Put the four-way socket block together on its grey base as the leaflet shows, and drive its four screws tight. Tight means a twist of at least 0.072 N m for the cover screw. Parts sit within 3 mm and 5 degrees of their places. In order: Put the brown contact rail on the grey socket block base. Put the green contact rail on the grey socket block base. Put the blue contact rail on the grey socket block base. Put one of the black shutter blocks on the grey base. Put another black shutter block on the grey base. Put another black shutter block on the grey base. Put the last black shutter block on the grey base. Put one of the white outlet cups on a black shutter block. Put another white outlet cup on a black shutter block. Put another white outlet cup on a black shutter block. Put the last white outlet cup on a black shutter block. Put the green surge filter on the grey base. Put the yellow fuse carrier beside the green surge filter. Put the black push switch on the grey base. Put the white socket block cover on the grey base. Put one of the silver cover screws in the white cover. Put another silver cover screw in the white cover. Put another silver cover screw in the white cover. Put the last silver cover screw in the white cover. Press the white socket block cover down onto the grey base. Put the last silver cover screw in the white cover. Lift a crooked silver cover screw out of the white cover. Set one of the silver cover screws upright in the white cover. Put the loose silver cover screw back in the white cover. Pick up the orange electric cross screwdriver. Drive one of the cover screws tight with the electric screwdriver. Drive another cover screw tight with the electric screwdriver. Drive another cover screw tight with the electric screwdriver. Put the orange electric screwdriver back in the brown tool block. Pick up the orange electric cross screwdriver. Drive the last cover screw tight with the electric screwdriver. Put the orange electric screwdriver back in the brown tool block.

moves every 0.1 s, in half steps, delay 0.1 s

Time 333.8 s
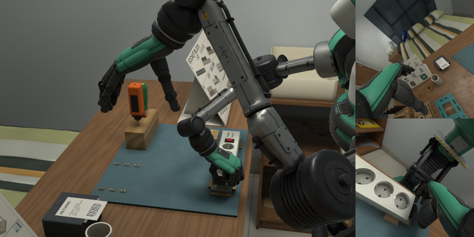C527 R530686504500600500597500477000t517535607i519553608m507544566r490541559l479540554e564621559 L480580420500600500598500479096t515512623i521394624m504394625r487393622l472396602e542590367

R500506500
hold
R500502500
hold
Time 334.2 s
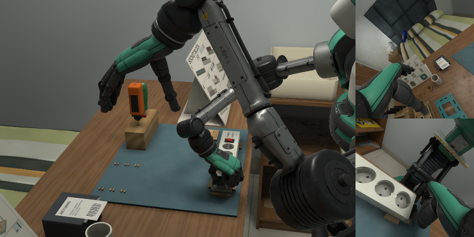C527 R530687504500600500597500477000t517535607i519553608m507544566r490541559l479540554e564621559 L480580420500600500598500479096t515512623i521394624m504394625r487393622l472396602e542590367

hold
R500502500
R500506500e497496497
R502508499
